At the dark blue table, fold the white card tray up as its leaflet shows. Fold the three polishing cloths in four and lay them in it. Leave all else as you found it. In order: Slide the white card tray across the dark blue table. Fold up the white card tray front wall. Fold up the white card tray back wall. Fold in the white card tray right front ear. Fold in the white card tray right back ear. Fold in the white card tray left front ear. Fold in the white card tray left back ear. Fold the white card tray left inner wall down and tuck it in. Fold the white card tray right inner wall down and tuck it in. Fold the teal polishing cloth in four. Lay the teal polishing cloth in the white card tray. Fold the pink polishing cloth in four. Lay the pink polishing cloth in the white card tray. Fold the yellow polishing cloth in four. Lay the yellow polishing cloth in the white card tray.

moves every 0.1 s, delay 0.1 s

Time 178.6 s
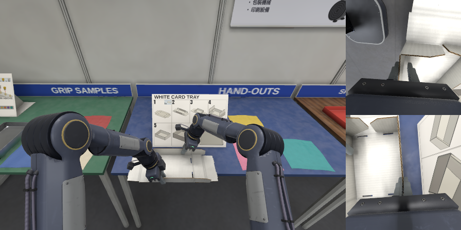C537 R513671392465594501501500600002e558582325 L489671353534594499501500600015e442557308

hold
hold
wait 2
R500499502500500500540
R500498504500500500540
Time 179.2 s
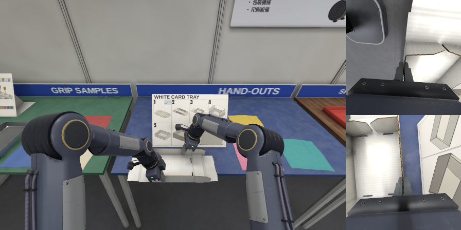C537 R512671392465594500501500600002e558582325 L489671353534594500501500600002e442557308

R500498503501500500540
R500498501501500500539
hold
R500498499
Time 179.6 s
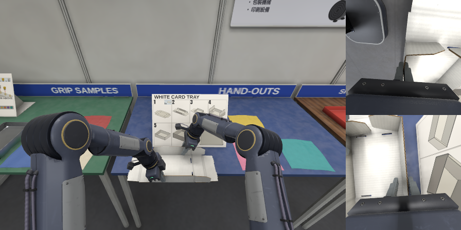C537 R513671393465594500501500600035e558582326 L489671353534594500501500600002e442557308

R501494500
R503488500
R504484500
R505483499
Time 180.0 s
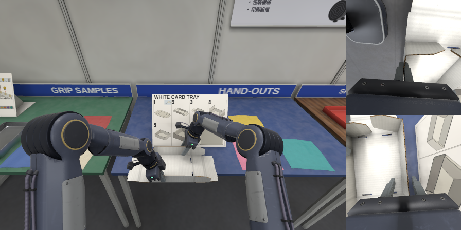C537 R513668393465594501501500600045e558581325 L489671353534594500501500600002e442557308

R506481500
R507481500501500500492
R510485502503501499500
R513490505504502497482
